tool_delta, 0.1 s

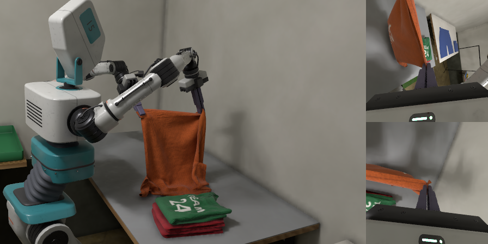R 111 390 1637, 32 93 18, 72 -36 60, 4. L -142 392 1505, 50 62 -61, 26 -78 -57, 3. Base. Camera 725, 2 27 96, 100 -8 0

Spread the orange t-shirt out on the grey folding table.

R524497518501501499501 L499470495503498500498 B500500500
